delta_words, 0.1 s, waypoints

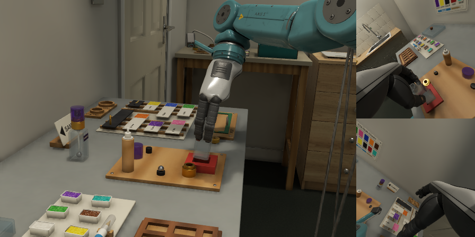R 31 -29 888, 0 100 0, -95 0 31, 96, tips 15 -12 123, 21 106 124, 4 106 125. L 62 244 722, -10 99 12, 19 -10 98, 27, tips 15 -25 124, 24 -67 125, 6 -67 125. Camera 332, 1 29 96, 100 -4 0

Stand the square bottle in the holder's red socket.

R right 0 L down 6 close 13t502481495i499509498m500509497
